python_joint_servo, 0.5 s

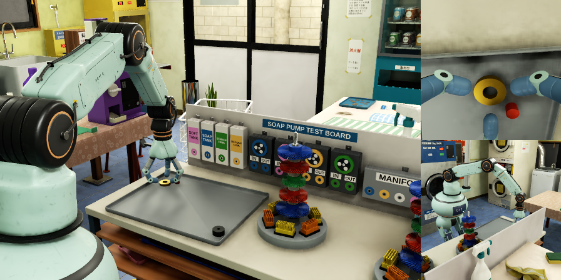R joints -19 61 69 -3 44 53, 566 211 766, -1 0 -100, 86 -52 -1, 47, tips 0 -31 133, 27 16 132, -27 16 132. Torso joints 290. Base. Camera -434 -653 1359, 78 53 -33, 56 -83 -2
arm.servo_j([-0.339, 1.071, 1.199, -0.055, 0.768, 0.921])
arm.gripper.move(0.047)
arm.move_thumb(0.000, -0.031, 0.133)
arm.move_index(0.027, 0.016, 0.132)
arm.move_middle(-0.027, 0.016, 0.132)
torso.move(0.290)
base.move(0.000, 0.000, 0.000)

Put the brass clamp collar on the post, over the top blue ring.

arm.servo_j([-0.338, 1.100, 1.183, -0.056, 0.752, 0.921])
arm.gripper.move(0.042)
arm.move_thumb(0.000, -0.026, 0.133)
arm.move_index(0.023, 0.013, 0.133)
arm.move_middle(-0.023, 0.013, 0.133)
